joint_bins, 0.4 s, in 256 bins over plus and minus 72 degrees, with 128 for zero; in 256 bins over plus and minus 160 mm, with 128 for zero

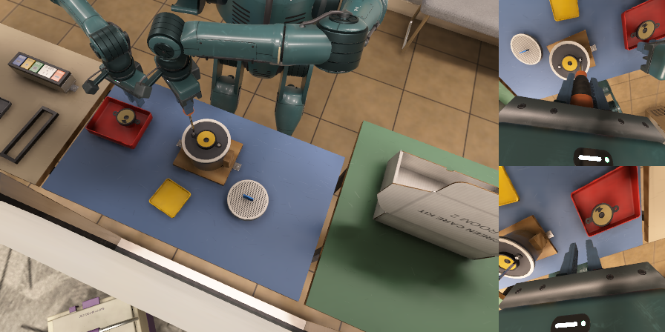R joints 84 85 -83 135 -90 91 72, 304 -322 157, 0 0 -100, -38 -92 0, 17. L joints 114 -14 -95 76 -65 86 41, 354 -161 260, 0 1 -100, -72 -69 0, 29. Torso joints 388. Base. Camera 754 24 903, -39 -1 -92, -16 99 5

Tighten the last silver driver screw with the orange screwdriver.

128 128 128 128 128 128 128 39 136 128 119 128 139 121 210 0 128 128 128 128
